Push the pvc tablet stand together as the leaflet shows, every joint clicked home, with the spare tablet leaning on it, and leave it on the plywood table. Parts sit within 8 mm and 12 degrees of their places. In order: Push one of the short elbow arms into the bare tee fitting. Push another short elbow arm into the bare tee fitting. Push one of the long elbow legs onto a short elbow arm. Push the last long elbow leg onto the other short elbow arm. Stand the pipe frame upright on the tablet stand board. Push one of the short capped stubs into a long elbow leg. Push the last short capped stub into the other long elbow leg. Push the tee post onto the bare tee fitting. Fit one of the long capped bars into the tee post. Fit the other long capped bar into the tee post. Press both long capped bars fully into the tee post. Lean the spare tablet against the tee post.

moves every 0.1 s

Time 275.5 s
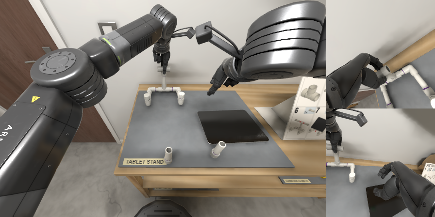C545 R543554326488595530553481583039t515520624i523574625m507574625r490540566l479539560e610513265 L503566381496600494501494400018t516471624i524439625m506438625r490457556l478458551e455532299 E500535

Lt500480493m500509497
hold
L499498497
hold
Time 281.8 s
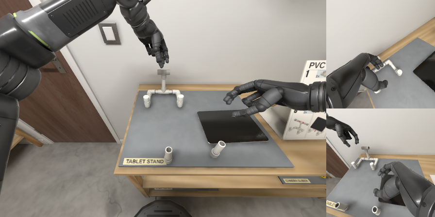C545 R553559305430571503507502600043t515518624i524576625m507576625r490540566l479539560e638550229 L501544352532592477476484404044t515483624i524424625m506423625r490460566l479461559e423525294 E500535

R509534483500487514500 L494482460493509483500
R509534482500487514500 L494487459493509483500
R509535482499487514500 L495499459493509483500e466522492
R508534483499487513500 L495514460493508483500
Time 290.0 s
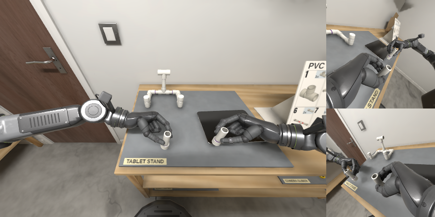C545 R549580297418556486481496598014t515532624i524560625m507562625r490543556l478542551e638561215 L502580294565544438434494425015t515467623i524437625m506437625r490457556l478458551e382558274 E500535

R497493530509509485500 L488491536507493517500e506460505
R496492530509509485500 L488490537508493517500e509461505
R496492530509510485500 L489491537508493518500e511464506
R496491531510510485500t502517494i499491496 L489490537507493518500e514467507
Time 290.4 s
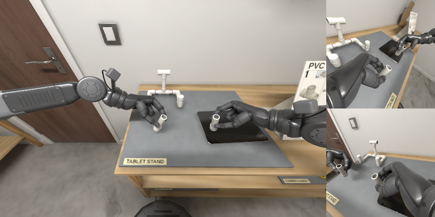C545 R548578310431572503491487599014t515532624i523560625m507562625r490543556l478542551e638555226 L497578310558564450443487419015t515467623i524437625m506437625r490457556l478458551e385543276 E500535

R497492531510510485500 L489491536507493518500e516467508
R497493531509510485500 L489491536508493517500
R497493530509510484500 L490491536508493517500
R496493530509509484500t502520493i498490497m499490496 L490492535508493518500
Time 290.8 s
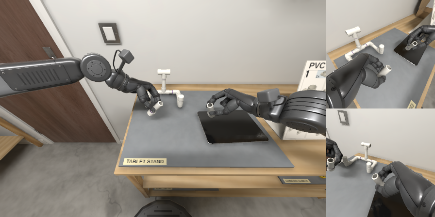C545 R547576323449583521500476597014t515531624i524560625m507562625r490543556l478542551e636547240 L493575325545581462455483412015t515467623i524437625m506437625r490457556l478458551e392531279 E500535

R496493530510509485500t503521493 L490492536508493518500
R496493530510510485500 L490492536508493518500t503480492e526473507
R495493530510510485500 L490491536508492518500
R495493531510510484500t502519493e479479537 L490491536508493518500
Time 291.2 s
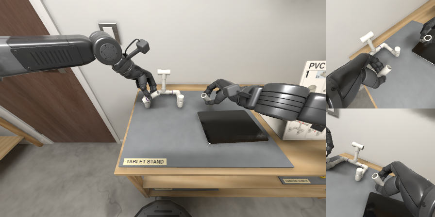C545 R547574336470588537506463593014t515532624i523561625m506562625r490543556l478542551e630540254 L488573340526593474469483407015t516467623i524438625m506438624r490457556l478458551e402521282 E500535

R495494531509509484500 L490492536507493517500t503478492
R495494531509509484500t501518494i499490497m500491496 L490493536507493517500
R495494530509509485500 L490493536508493518500t503477491i498513495m499511495
R495494530510510485500 L491493536508493518500e539487509
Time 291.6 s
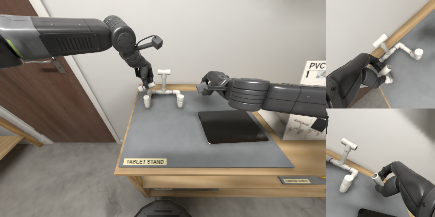C545 R546572348491587548508452587014t515532624i524560625m507562625r490543556l478542551e620534268 L484571354508598483480485403015t516467623i524438625m506438624r490457556l478458551e415515286 E500535

R495495530510510485500t501517495i498491497m499491496e467487532 L491493536508493518500
R495495530509509485500t502516495 L491494536508493517500
R495494531509509484500t502516495i499492497m499492496 L491494536508493518500
R495495531509509484500 L492494535508493517500e536514516
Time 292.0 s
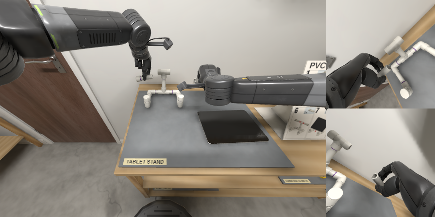C545 R545570361516580558507440580014t515531624i523560625m506561625r490543556l478542551e607530280 L479568369485599493492492401015t516467623i524438625m506438624r490457556l478458551e430513289 E500535

R495496532510510484500m500493497 L495495533507494516500e535522518
R496496532510510485500 L502497525505495512500t502476491m500512495e533520513
R495496531509509485500m499492497 L508499515503497508500
R494495526508507487500 L511498506502499504500
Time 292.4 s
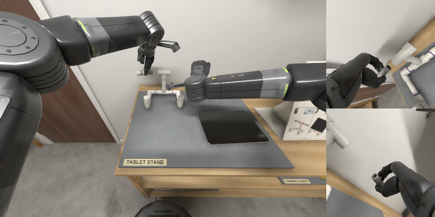C545 R545569376542564564503429570014t515531624i524560625m506562625r490543556l478542551e592530290 L480567380468595498501498400015t516468623i524438625m507438624r490457556l478458551e444520294 E500535

R492496520507506489500 L509499501
R491497513505504493500 L505499499
R492498506503502496500
R495498501 L500499499t503477491m498511495
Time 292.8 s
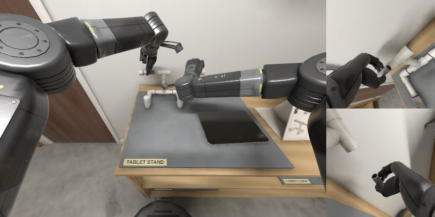C545 R542568381550556565500425566014t515531624i524560625m506561625r490543556l478542551e583532294 L482567381468595499501499400015t516468624i524438625m507438624r490457556l478458551e447520295 E500535

hold
hold
R500499499
hold
hold
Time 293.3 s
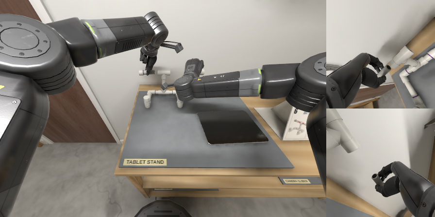C545 R542568381550556566499424565014t515531624i524560625m506561625r490543556l478542551e582532295 L482567381468595499500499400015t516468623i524438625m505438624r490457556l478458551e447520295 E500535

hold
L499498498
R500498499
L499498498
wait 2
L501499498500500502500
L503498497500500503500
L506498497500499504500
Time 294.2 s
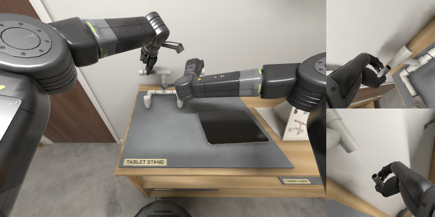C545 R542568381550556566499424565014t515531624i524560625m506561625r490543556l478542551e583532295 L482567380466594499500499400015t516468623i524438625m505438624r490457556l478458551e448520295 E500535

L507498497501499504500
L507499497
L505499498500500502500
L504499499e506508502
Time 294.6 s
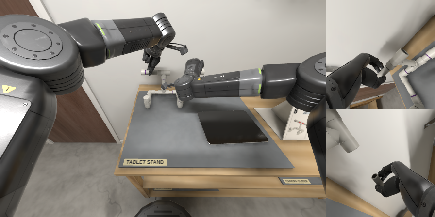C545 R542568381550556566499424565014t515531624i524560625m506561625r490543556l478542551e583532295 L485567380462592499501499400015t516468623i524438625m505438624r490457556l478458551e452521295 E500535

L504499499e505510504
Re497497500 L504499499e504509503
L505499498e504507502
L506498498e506507502
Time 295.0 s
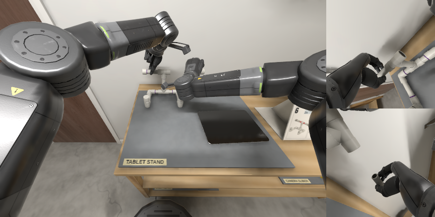C545 R542568381550556566499424565014t515531624i524560625m506561625r490543556l478542551e582530294 L487566380461592499501499400015t516468623i524438625m505438624r490457556l478458551e453523295 E500535

L506498498e508508503
L505500499e507509503
R500498499 L503499499t502476491m500511495e505505502
Rt501517494i498491497 L501499498e503503501
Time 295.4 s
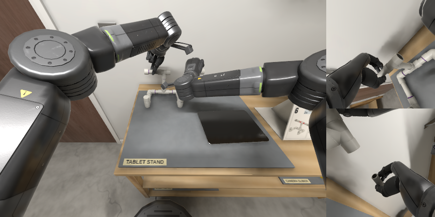C545 R542567381550556566499424565014t515531624i524560625m506561625r490543556l478542551e582530294 L489566380461592499501499400015t516468624i524438625m506438624r490457556l478458551e455525296 E500535

Le503503502
hold
Rt502518494m500491496
Ri498490497
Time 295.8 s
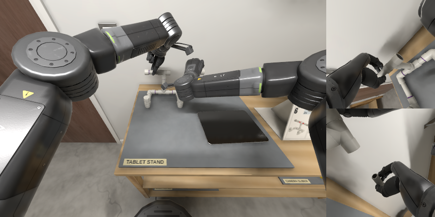C545 R542568381550556566499424565014t515532624i524560625m506562625r490543556l478542551e582530294 L489567380461592499501499400015t516468624i524438625m506438624r490457556l478458551e455526297 E500535

Lt501488496i499507498m500506498
Lt501500500i500501500m500501500
Lt500501500i500499500m500499500
Lt500501500i500498500m500498500
